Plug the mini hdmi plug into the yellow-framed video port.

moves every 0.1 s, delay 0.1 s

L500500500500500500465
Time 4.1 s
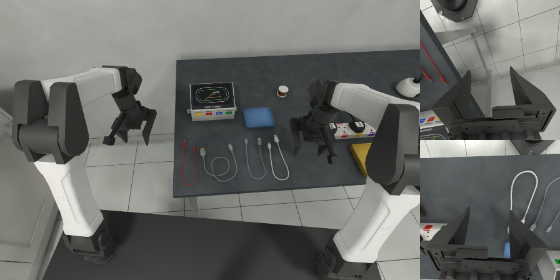C556 R584652338501600501400501506075 L436652350501600501400501510075

L507500500502499500500
L518500501504497501500
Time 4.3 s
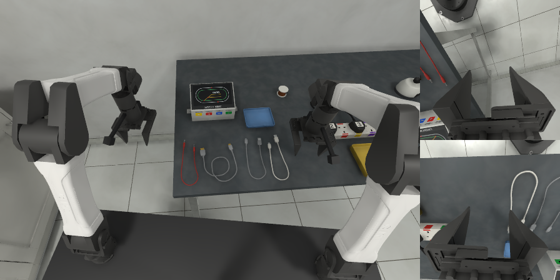C556 R584652338501600501400501506075 L436652350501600501400501510062

L538502506507495501500
L560505512509492502500
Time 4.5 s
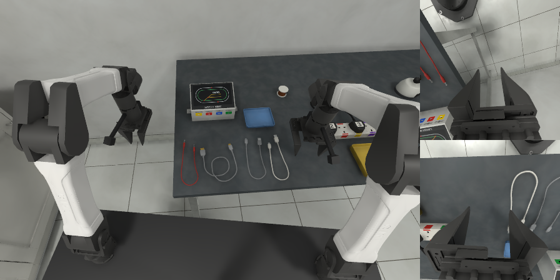C556 R584652338501600501400501506075 L437652350501600501400501509040

L579506517512490502500
L589506519513488501500
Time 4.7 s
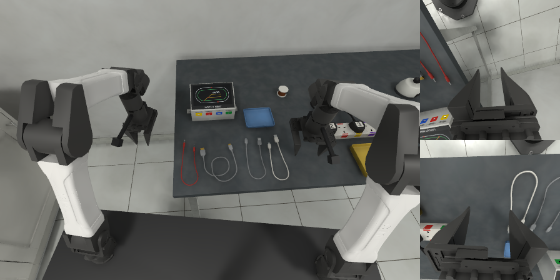C556 R584652338501600501400501506075 L444653350500600503400500509040

L591506521514486501500
L591507522515484500500
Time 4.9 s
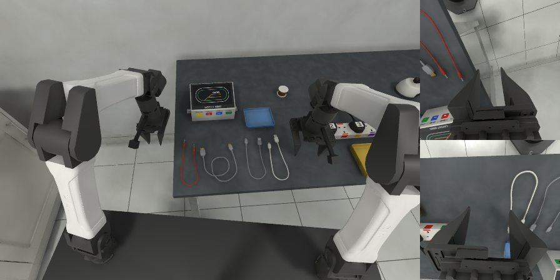C556 R584652338501600501400501506075 L456653351500600508400499507040

L588507519514483501500
L585506514513482502500
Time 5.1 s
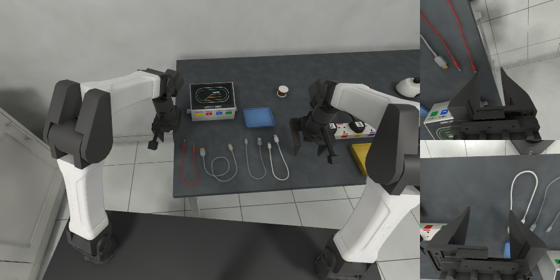C556 R584652338501600501400501506075 L468653353500599514400499503040

L584505513512482503500
L584505513512482503500
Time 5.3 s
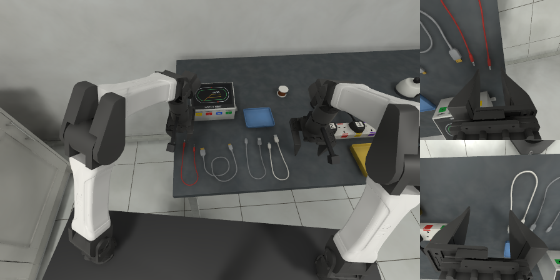C556 R584652338501600501400501506075 L480654355499598519400499499040

L583507512512482503500
L582509509512483504500
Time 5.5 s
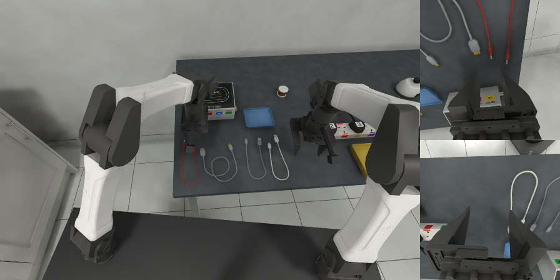C556 R584652338501600501400501506075 L492653357499597525400500493040

L573510506510484504500
L561511503508485505500
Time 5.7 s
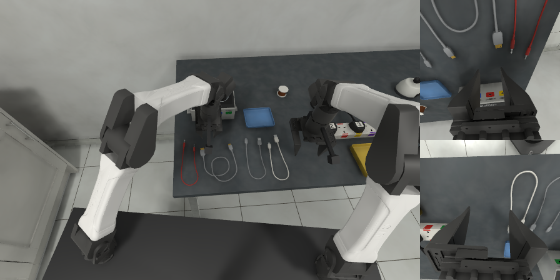C556 R584652338501600501400501506075 L505654359498595531401501488040

L541510501505487505500
L520509499
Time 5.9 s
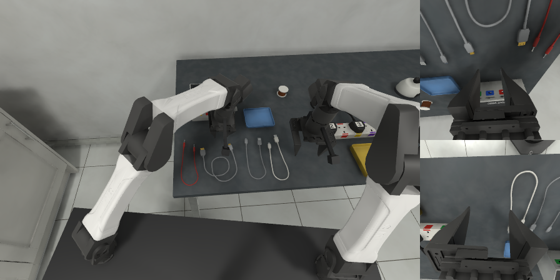C556 R584652338501600501400501506075 L516654360497594535401503484040

hold
hold
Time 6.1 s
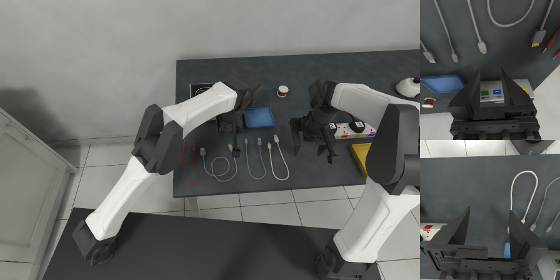C556 R584652338501600501400501506075 L520654360496593537402503481040

L493506498500496505492
L500504499502496501500
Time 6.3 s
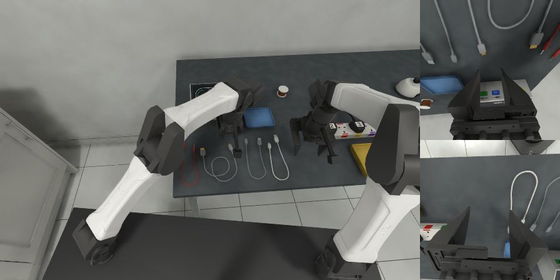C556 R584652338501600501400501506075 L520655359493593536402501478040

L507504499505496498500
L511511495506493496500
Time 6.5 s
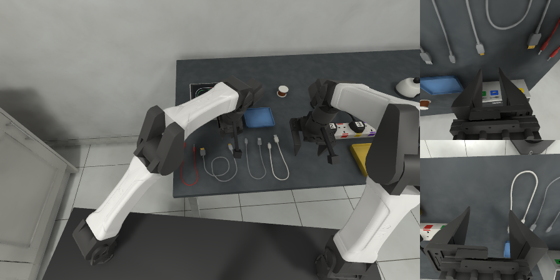C556 R584652338501600501400501506075 L520654359492593536403501478032

L514520490506490495500
L515526489505491496500
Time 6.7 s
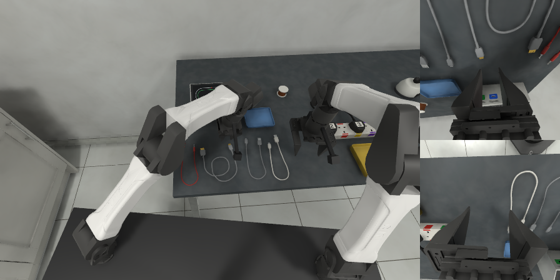C556 R584652338501600501400501506075 L519659358490593536403499476032

L516526493505492496500
L515518500
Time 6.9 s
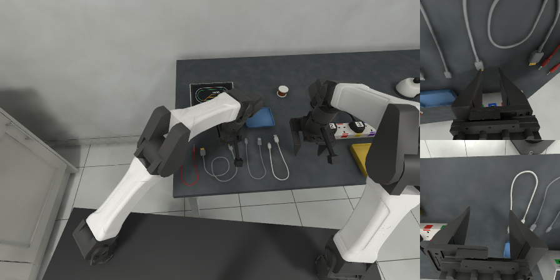C556 R584652338501600501400501506075 L520664355489593535404499473032

L511513503
hold
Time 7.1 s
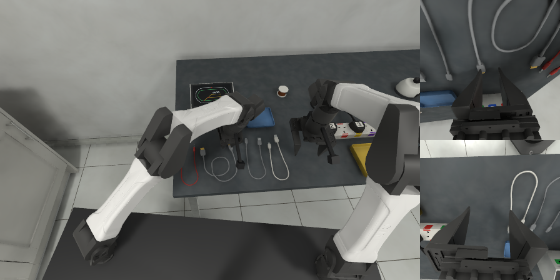C556 R584652338501600501400501506075 L520664355488592536404499471032

hold
L512513500501498495500
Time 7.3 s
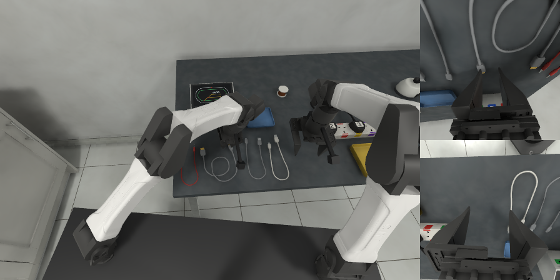C556 R584652338501600501400501506075 L520665355488592536405499470032

L513514498500499495500
L515515497500499494500
L518516498500499493500
L521517498500499492500
L522518499501499491500
L521518498
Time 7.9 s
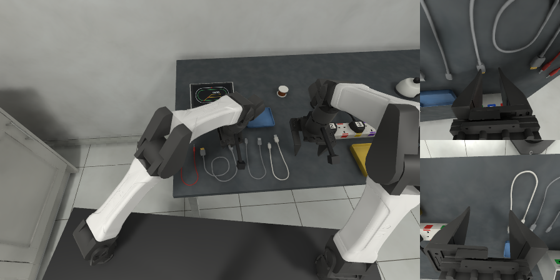C556 R584652338501600501400501506075 L521665355488592536405500470031

L519518498500500492468
hold
